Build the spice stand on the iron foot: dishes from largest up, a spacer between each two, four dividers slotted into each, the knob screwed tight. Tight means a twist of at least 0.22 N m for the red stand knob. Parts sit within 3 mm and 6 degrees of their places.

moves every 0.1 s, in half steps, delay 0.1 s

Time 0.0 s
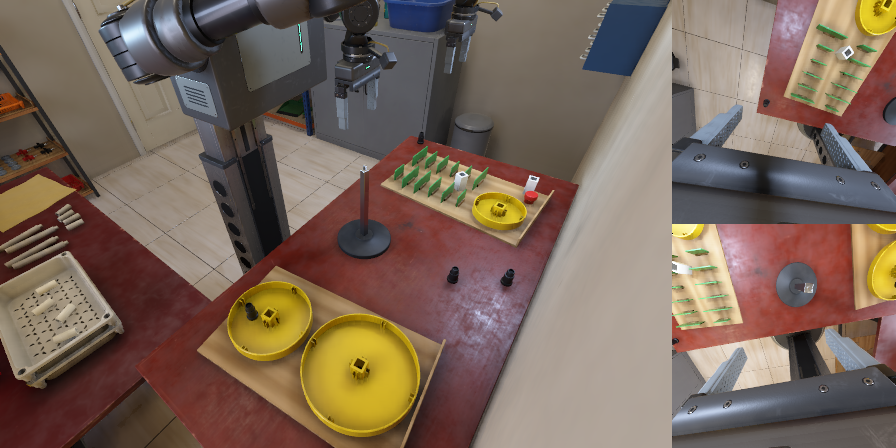C543 R511590438500600500442500418110e502512379 L589593524500600500442500419110e556496569

hold
B499500495
B497500484
B494500468
R498500497 L499498496 B492500453
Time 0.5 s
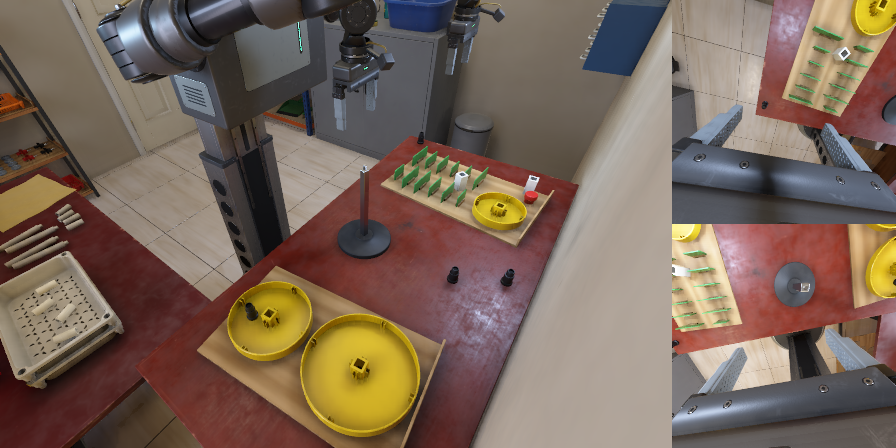C543 R509590436500600500440500420110e499512378 L590593520500600500439500420110e558496567

L498498494 B490501440
R496500495 B489501433
B488501431
B488501432
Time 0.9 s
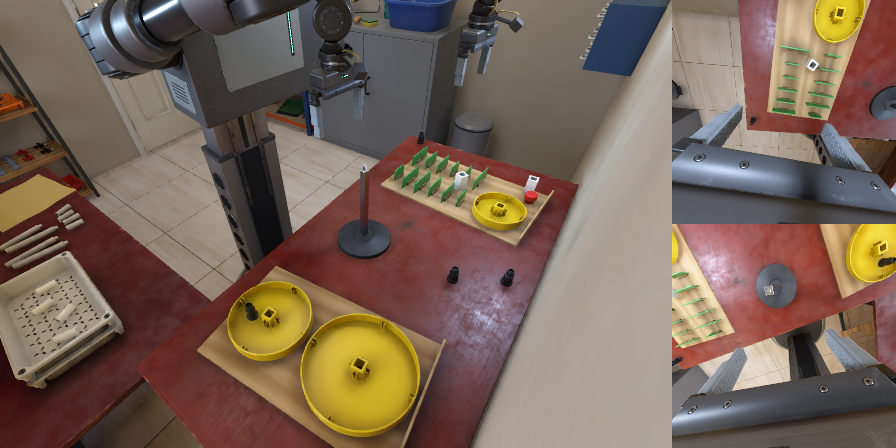C543 R497591426500600500426500433110e479512372 L593593494500600500426500433110e569496548

B489501437
B490501447
B492500460
R501500502 L501500502 B495500474
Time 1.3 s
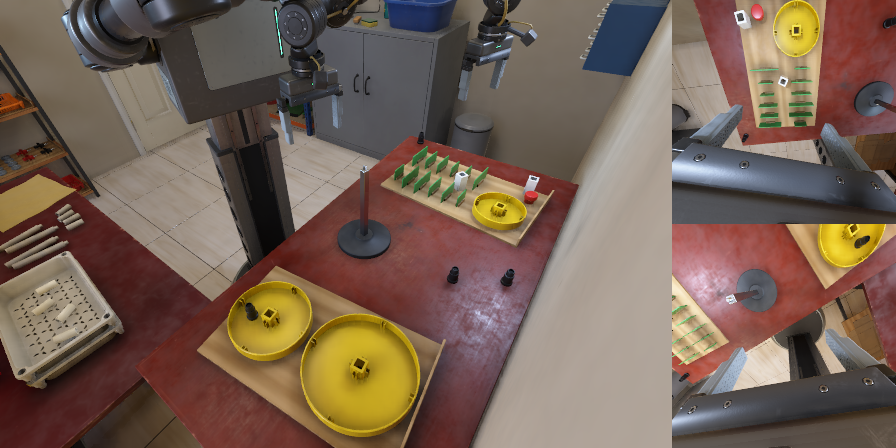C543 R484590420500600500415500447110e456512369 L590593469500600501415500447110e577496525

B499500488
R504500502 L502502503
L502502503
hold
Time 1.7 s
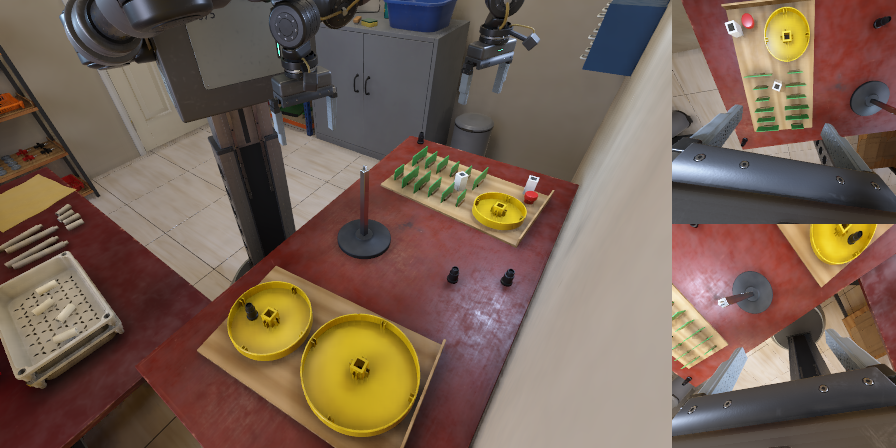C543 R483591419500600500413500450110e450512370 L590593465500600500413500450110e579496519

hold
hold
hold
hold
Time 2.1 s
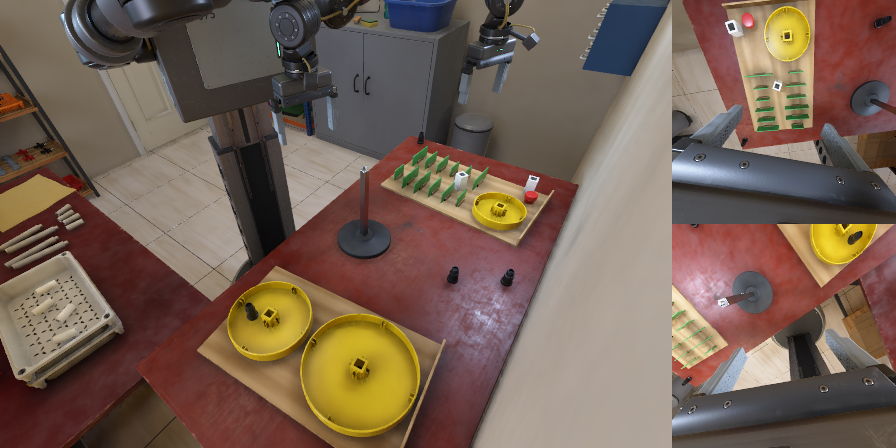C543 R482590419500600500413500450110e450512370 L590593465500600500413500450110e579496520

hold
hold
L499498498498500501500
L500498497496500501500
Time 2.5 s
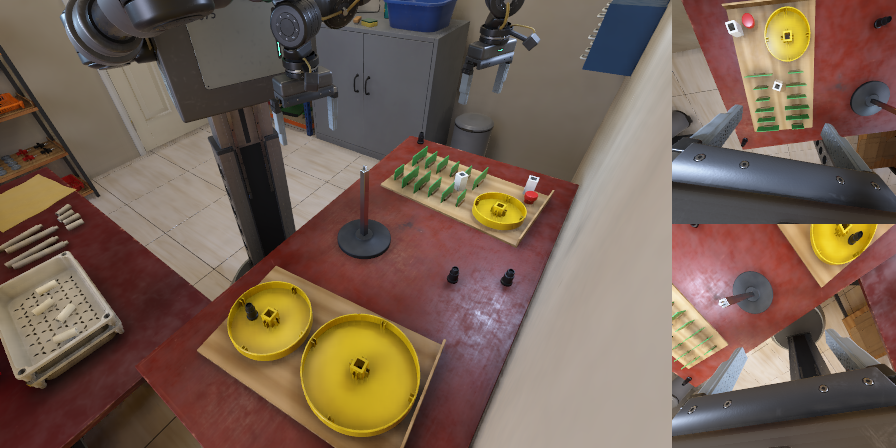C543 R483591419500600500413500450110e450512370 L590593465500600500413500450110e579496520

L504500495492502503500
L504500492489504505500
L505500489485504506500
L505502486482504506500e506542543
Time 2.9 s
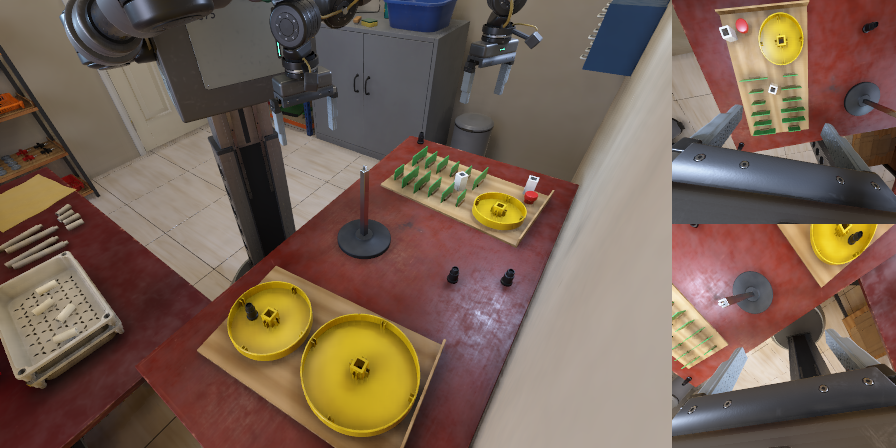C543 R483591419500600500413500450110e450512370 L591593464497600493412494452110e579499523

L504502485479506508500e507552544
L503504480477506509500e507558544
L502508476474508509500
L500514473471510508500
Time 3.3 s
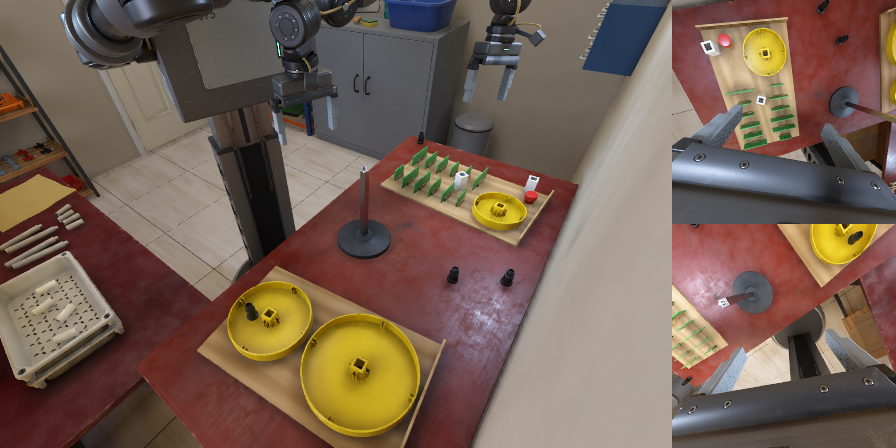C543 R483590419500600500413500450110e450512370 L592594460490597477411481458110e580509532

L495518466470514510500e507586534
L491522460470516510500e510594520
L484524450468518511500e510600510
L479524436467520509500
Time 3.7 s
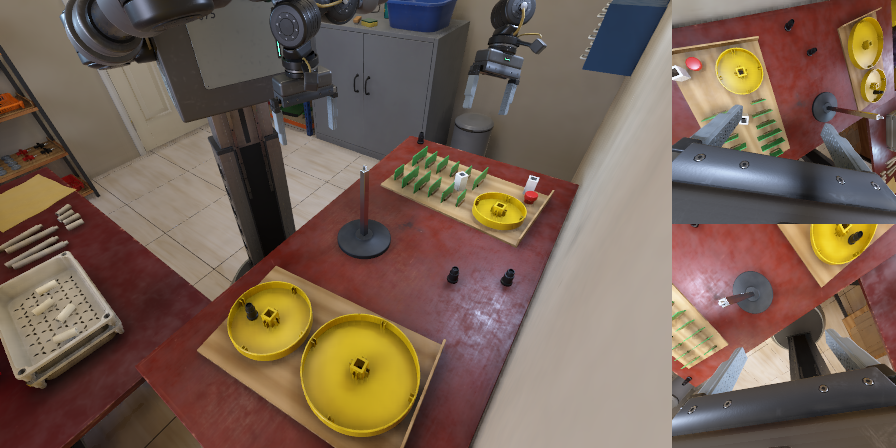C543 R483590419500600500413500450110e450512370 L591598452480588458410467474110e582527539

L468522422464524509500e512606479
L459516409463528507500e510602463
L449506396462532505500e511598443
L438500387462536503500e511590423
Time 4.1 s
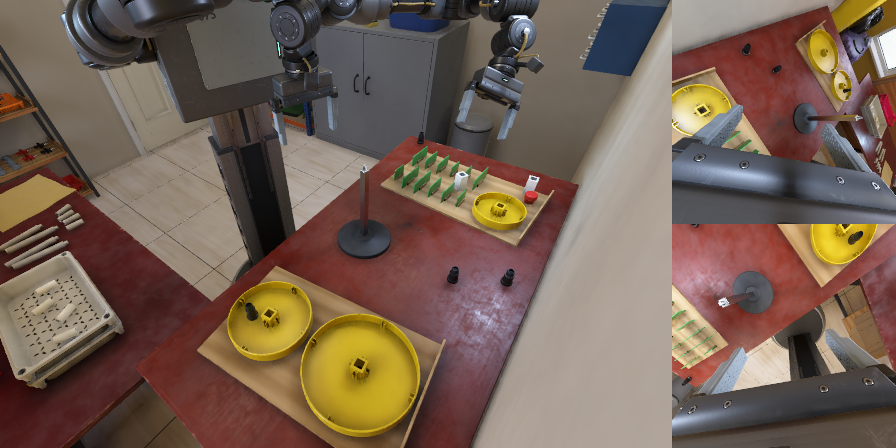C543 R483591419500600500413500450110e450512370 L583602435465573441409458502110e584550535

L425494376463540500500e510580404
L411490374463542497500e508568388
L400490380466546495500e504550376
L387492385470552490500e500530364
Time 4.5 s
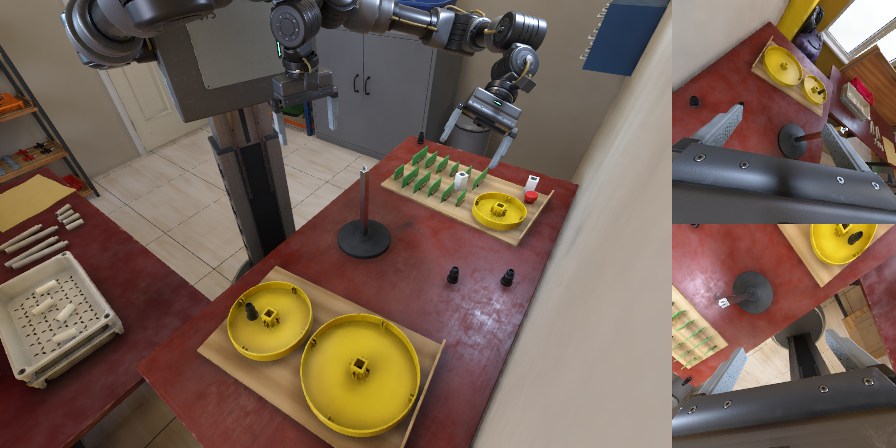C543 R483590419500600500413500450110e450512370 L566601408445556438416464541110e587568514

L376496394472556486500e494514356
L374502408476556480500e487498356
L372506422480558475500e482476355
L380506436480560470500e474458358
